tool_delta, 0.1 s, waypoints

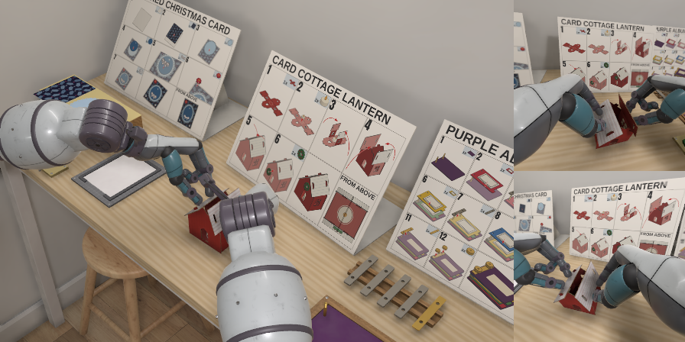R -43 924 980, -43 82 38, 68 2 73, 2, tips 21 42 153, 24 74 155, 9 54 93. L -117 909 1047, 44 82 -37, -64 -1 -77, 2, tips 21 -42 153, 24 -74 155, 9 -54 93. Base. Camera 1006, 0 63 78, 100 0 0

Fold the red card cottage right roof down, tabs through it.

R509500500500501500501t499500500i500500500m500500500 L500500500499501500500t500500500i500500500m500499499 B500500500
